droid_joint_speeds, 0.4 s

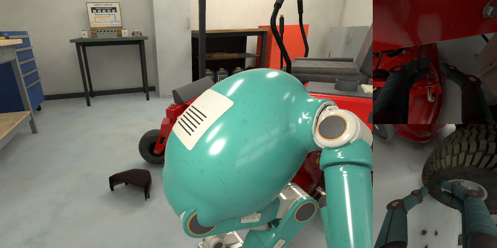R joints 14 40 -31 137 -24 -41 65, 400 -123 287, 74 36 -57, 64 -15 75, 25, tips 0 -22 145, 12 20 146, -12 20 146. L joints 66 1 0 94 -50 -76 131, 701 230 338, 64 54 -55, 55 -82 -17, 19, tips 0 19 145, 12 -17 146, -12 -18 147. Torso joints 3. Base. Camera -384 -629 947, 29 88 -37, 94 -33 -3

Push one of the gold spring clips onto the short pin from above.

[0.00, 0.00, 0.00, 0.00, 0.00, 0.00, 0.00, 0.81, 0.000, 0.000, 0.000, 0.000, 0.000, 0.000, 0.000, 0.000, 0.000, -0.01, -0.02, -0.01, 0.06, -0.01, -0.03, -0.03, 0.85, 0.000, 0.000, 0.000, 0.000, 0.000, 0.000, 0.000, 0.000, 0.000, 0.000, 0.000, 0.000, 0.000]
